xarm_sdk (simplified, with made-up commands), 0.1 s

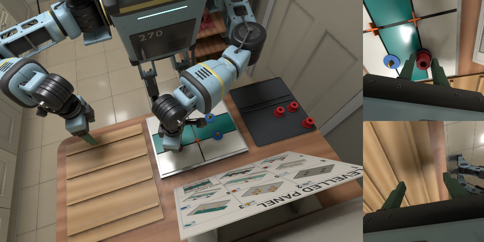R 400 -346 106, 1 1 -100, -100 0 -1, 81. L 524 -85 56, 0 -1 -100, 91 -42 0, 35. Base. Camera 811 -108 701, -50 9 -86, 30 95 -7
right.set_servo_cartesian([400.5, -346.1, 106.1, -179.2, 0.4, -90.1])
right.set_gripper_position(629)
left.set_servo_cartesian([524.4, -85.0, 55.8, 179.9, 0.5, 64.9])
left.set_gripper_position(268)
base.move(0.0, 0.0, 0.0)

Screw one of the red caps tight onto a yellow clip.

right.set_servo_cartesian([400.2, -346.1, 105.5, -179.2, 0.4, -90.1])
left.set_servo_cartesian([524.2, -85.1, 56.2, 180.1, 0.5, 94.9])
base.move(-0.1, -0.1, 0.0)
